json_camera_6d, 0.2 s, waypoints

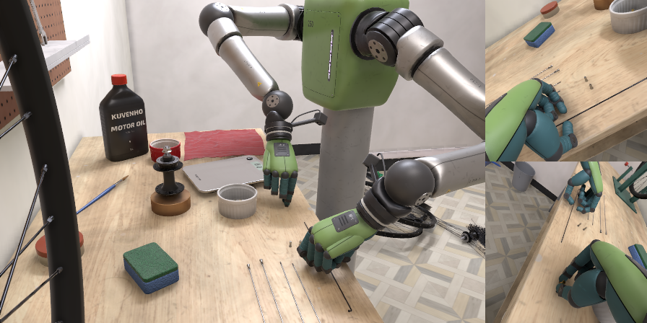R 100 89 972, 0 92 38, 3 38 -92, 0, tips 15 36 124, 16 53 126, 7 43 72, -10 41 64, -21 40 58. L 151 190 774, -3 83 56, 99 -4 11, 5, tips 18 -33 106, 18 -62 108, 7 -44 73, -10 -40 66, -22 -39 59. Camera 469, 0 -92 -38
{"right": {"position": [0.100, 0.089, 0.972], "rotation": [0.999, -0.011, 0.033, 0.035, 0.381, -0.924], "gripper": 0.000, "thumb": [0.015, 0.036, 0.124], "index": [0.016, 0.053, 0.126], "middle": [0.007, 0.043, 0.072], "ring": [-0.010, 0.041, 0.064], "little": [-0.021, 0.040, 0.058]}, "left": {"position": [0.151, 0.190, 0.774], "rotation": [-0.113, -0.563, 0.818, 0.993, -0.039, 0.110], "gripper": 0.005, "thumb": [0.018, -0.033, 0.106], "index": [0.018, -0.062, 0.108], "middle": [0.007, -0.044, 0.073], "ring": [-0.010, -0.040, 0.066], "little": [-0.022, -0.039, 0.059]}}

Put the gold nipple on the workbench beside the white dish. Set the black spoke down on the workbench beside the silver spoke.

{"right": {"position": [0.100, 0.089, 0.972], "rotation": [0.999, -0.011, 0.033, 0.035, 0.381, -0.924], "gripper": 0.000, "thumb": [0.015, 0.033, 0.124], "index": [0.016, 0.056, 0.126], "middle": [0.007, 0.043, 0.072], "ring": [-0.010, 0.041, 0.064], "little": [-0.021, 0.040, 0.058]}, "left": {"position": [0.151, 0.190, 0.774], "rotation": [-0.113, -0.563, 0.818, 0.993, -0.039, 0.110], "gripper": 0.006, "thumb": [0.018, -0.033, 0.106], "index": [0.018, -0.062, 0.108], "middle": [0.007, -0.044, 0.073], "ring": [-0.010, -0.040, 0.066], "little": [-0.021, -0.039, 0.059]}}
